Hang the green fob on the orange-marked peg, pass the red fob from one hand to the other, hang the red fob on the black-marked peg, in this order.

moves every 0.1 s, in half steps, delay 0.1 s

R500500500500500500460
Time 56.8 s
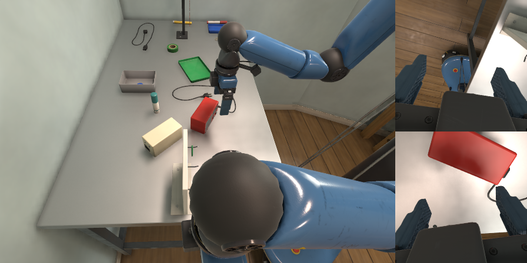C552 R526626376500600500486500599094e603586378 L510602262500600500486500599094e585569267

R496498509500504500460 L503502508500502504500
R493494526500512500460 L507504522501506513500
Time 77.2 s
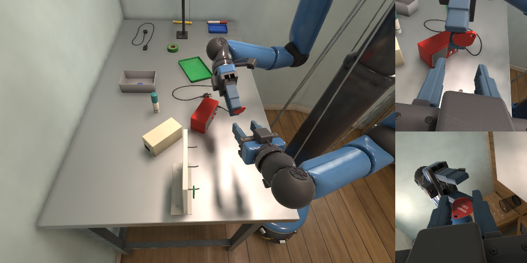C552 R532607347520526406509595529032e597604423 L537612338481534592598500520043e620601318

hold
hold
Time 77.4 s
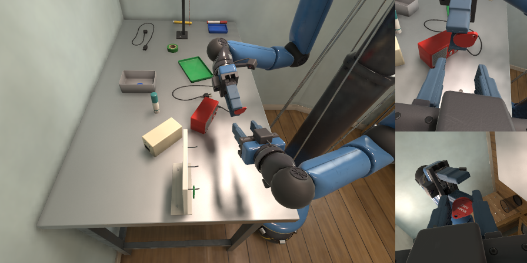C552 R532607347520526405509596528032e597604423 L537612338481534592598500520043e620601318

L497496514
L494492525
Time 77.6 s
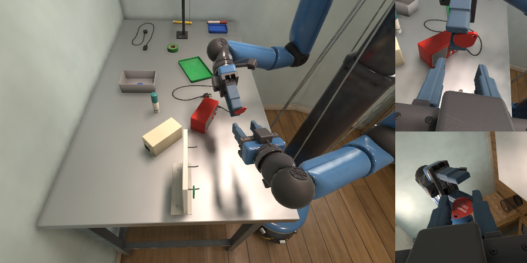C552 R532607347520526405509596528032e597604423 L537611340481534592598500520043e620601318

L492490529
L493488530499502498500
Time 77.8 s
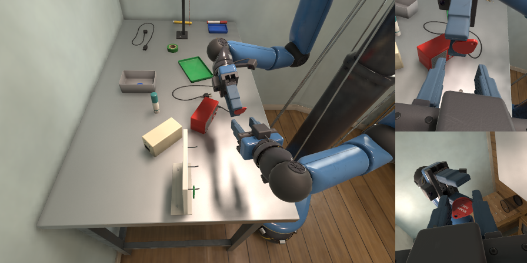C552 R532607347520526405509596528032e597604423 L536610343481534592598500520043e620601319

L494490525
R500500500 L496494519
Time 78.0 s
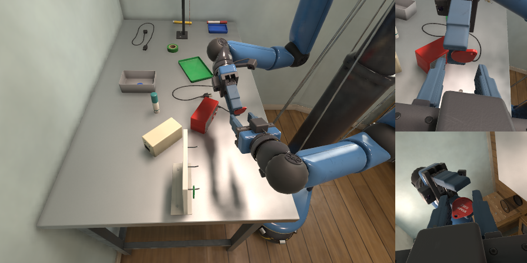C552 R532607347520526405509596528032e597604423 L535609346482535592598500520043e620601320

L497496514
L499496513
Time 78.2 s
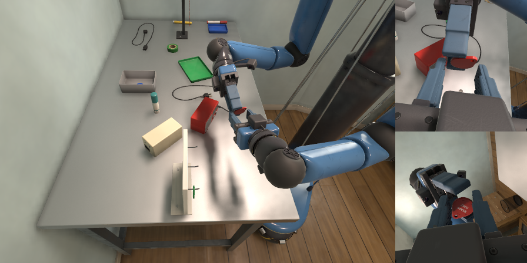C552 R532607347520526405509596528032e597604423 L535609347482535592598500520043e620601320

L498496508
L499498503
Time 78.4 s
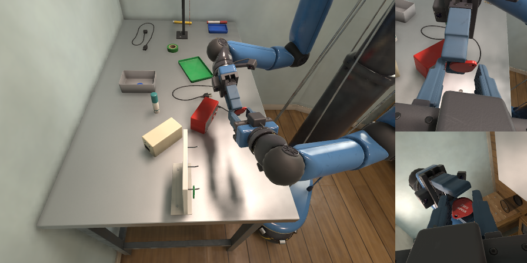C552 R532607347520526405509596528032e597604423 L535608349482535592598500520043e620601320

hold
L500500500500500500460
L500500500500500500460
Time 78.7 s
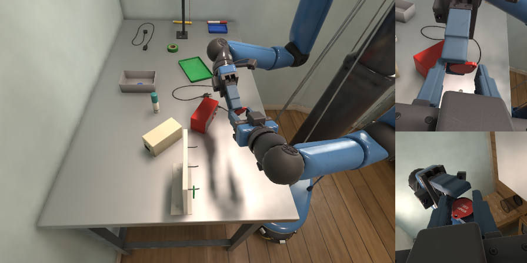C552 R532607347520526405509596528032e597604423 L534608349482535592598500520043e620601320

L500500500500500500460
L500498500500500500467
